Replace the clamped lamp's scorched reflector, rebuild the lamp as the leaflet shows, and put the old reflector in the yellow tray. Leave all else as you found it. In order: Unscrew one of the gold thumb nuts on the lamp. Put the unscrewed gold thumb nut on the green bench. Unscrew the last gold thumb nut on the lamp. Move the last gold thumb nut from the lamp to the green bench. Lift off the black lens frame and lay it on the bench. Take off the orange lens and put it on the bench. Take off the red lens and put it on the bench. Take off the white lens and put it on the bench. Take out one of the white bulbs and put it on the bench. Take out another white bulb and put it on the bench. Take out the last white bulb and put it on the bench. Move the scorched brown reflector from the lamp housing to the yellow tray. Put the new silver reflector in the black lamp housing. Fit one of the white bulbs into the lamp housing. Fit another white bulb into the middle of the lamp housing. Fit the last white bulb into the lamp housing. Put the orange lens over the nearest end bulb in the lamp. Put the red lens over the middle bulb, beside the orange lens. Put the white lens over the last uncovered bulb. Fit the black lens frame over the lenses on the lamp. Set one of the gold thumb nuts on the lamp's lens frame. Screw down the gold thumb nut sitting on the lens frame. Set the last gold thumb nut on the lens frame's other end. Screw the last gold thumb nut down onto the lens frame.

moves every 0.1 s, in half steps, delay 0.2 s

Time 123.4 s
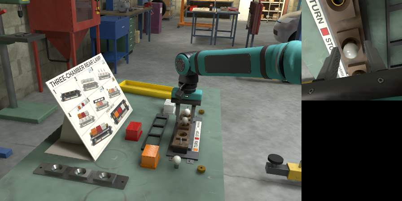C523 R539623485500600500403500522044

R502498498500500500493
hold
R502498498500500500493
hold
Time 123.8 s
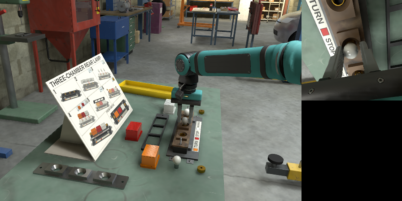C523 R539623485500600500403500522030

R500498500500500500493
hold
R500498500500500502493
R500498500500500502504
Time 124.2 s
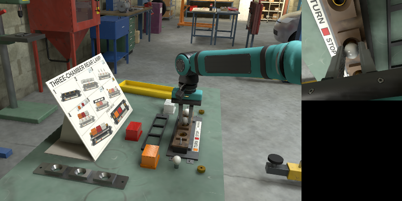C523 R539623485501600500403501522024

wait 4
R500490500
R500482500
R500468500
R496458500
R481448509
R458444519
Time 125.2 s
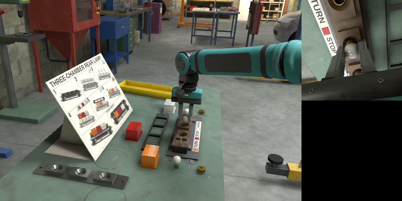C523 R539621485500600499403501522024

R425460534
R398484548
R379512557
R373530560
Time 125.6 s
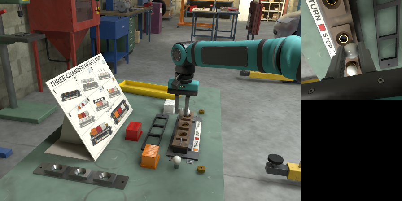C523 R534613488500600500403500522024

R375546558
R383556555
R402566544
R427570532
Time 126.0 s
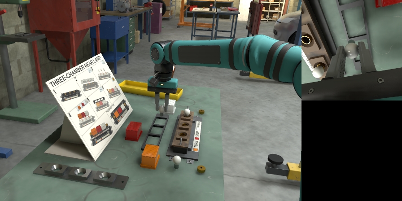C523 R514617498501600499403501522024

R458560519
R479544508
R494526502
R500512500502500500520
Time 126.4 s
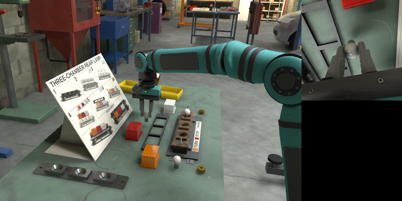C523 R501628504500600499403500522024

hold
hold
hold
R502498498
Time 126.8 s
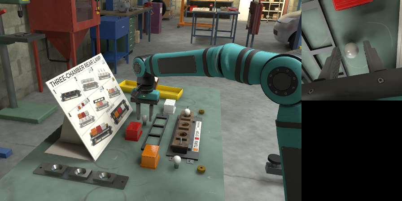C523 R500632504500600500403500522044

hold
hold
R502482498
R504464498
R508432499
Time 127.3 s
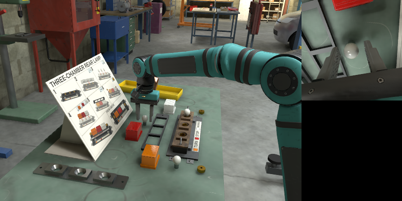C523 R500632504500600500403500522044

R518408499
R546396500
R576398500
R604412500
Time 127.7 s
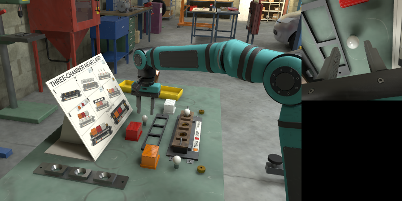C523 R501624504500600500403500522044

R622426500
R632446500
R638466501
R638496501
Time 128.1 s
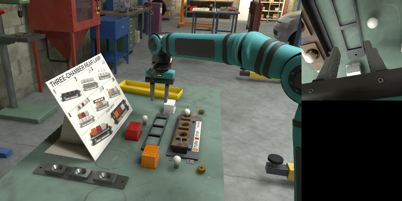C523 R517608505500600500403500522044

R630526500
R600560500
R564584499
R532584499
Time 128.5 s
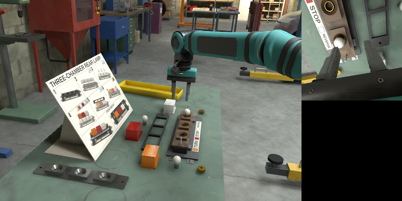C523 R536607505500600500403500522044

R514570499
R506542498
R504522498
hold
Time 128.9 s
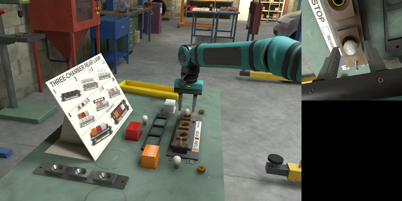C523 R543621505500600500403500522044

hold
hold
R502498498500500500493
hold
R502498498500500500493
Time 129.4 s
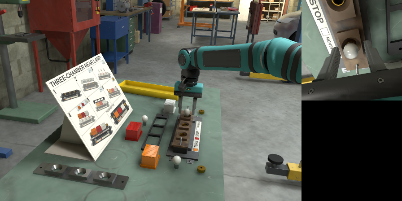C523 R544623505500600500403500522044

hold
R502498498500500500493
hold
R500498500500500502493
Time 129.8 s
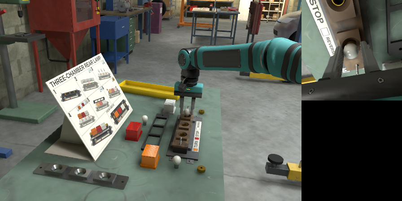C523 R544623505500600500403500522031

hold
R500498500500500502493
R500498500500500500504
hold
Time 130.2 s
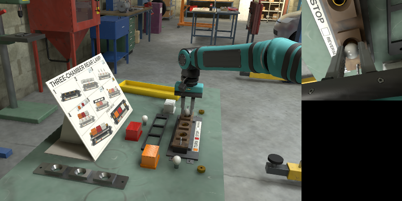C523 R544623505500600500403500522024

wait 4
R500490500
R500482500
R500470500
R500458500
R503440512
R508426531
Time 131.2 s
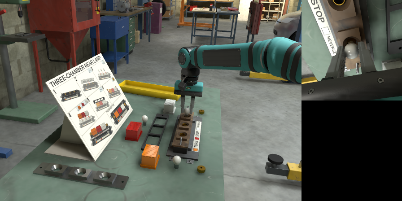C523 R544621505501600499403501522024

R517436566
R524458598
R529494621
R530526629
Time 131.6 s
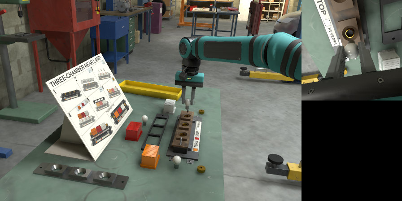C523 R544612509500600500403500522024

R529556621
R526578604
R520590576
R514590547
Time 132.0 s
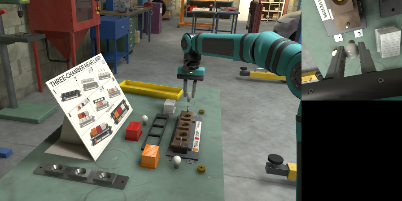C523 R548614529500600499403500522024

R508572523
R505550508
R502528502
R502512500502500502520
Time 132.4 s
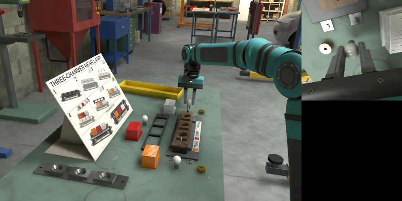C523 R551628539500600499403501522024

hold
R502500498
R502500498500500500500
hold
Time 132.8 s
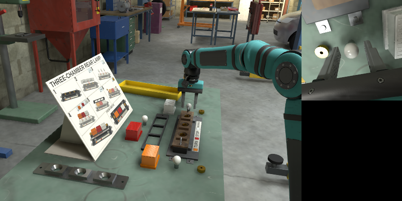C523 R551632539500600500403500522044

hold
R502496498
hold
hold
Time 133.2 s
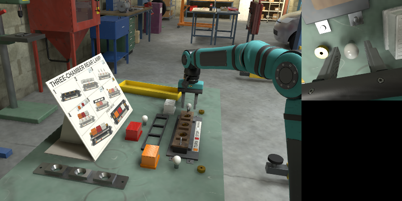C523 R551632539500600500403500522044

hold
R502482498
R502464498
R501434490
R498414478
R490412443
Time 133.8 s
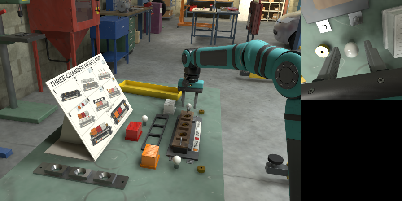C523 R551630539500600500403500522044

R483426408500500500532
R476442378
R473458363
R473468359
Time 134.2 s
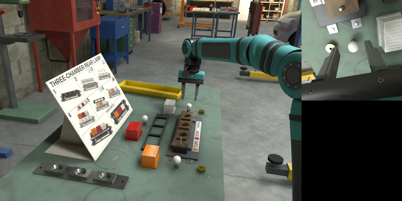C523 R550618532500600500403500522057

R473478357
R473488355
R471498355
R471514357
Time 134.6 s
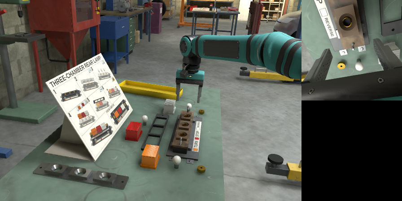C523 R545612514500600500403500523076

R472532365
R481558390
R486578421
R493580455
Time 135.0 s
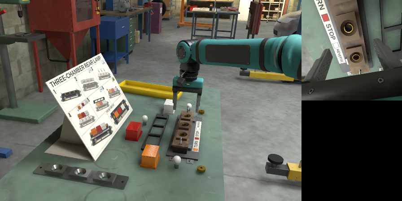C523 R540614488500600500403500522076

R498566478
R501542492
hold
hold
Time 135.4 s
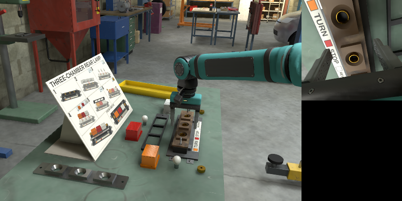C523 R538626479500600500403500522076

R502500498
R502498498500500500460
R502498498500500500460
R502498498500500500460
